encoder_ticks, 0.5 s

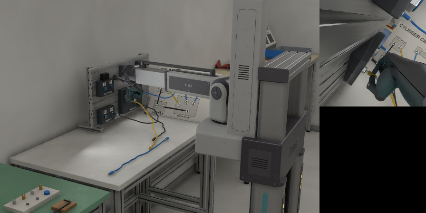R joints 21 87 210 -34 -67 79, 744 -357 117, 17 0 -99, 3 -100 1, 0, tips 18 38 104, 19 57 104, 7 32 70, -8 29 63, -17 31 56. Torso joints 697. Base. Camera -565 1846 809, 44 -86 -27, -89 -46 0
2285,3038,210,1664,1290,2944,0,18,38,104,19,57,104,7,32,70,-8,29,63,-17,31,56,697,0,0,2048

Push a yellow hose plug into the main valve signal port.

2284,3037,212,1664,1292,2948,0,21,56,90,23,41,92,7,32,70,-8,28,63,-17,31,56,697,0,0,2048
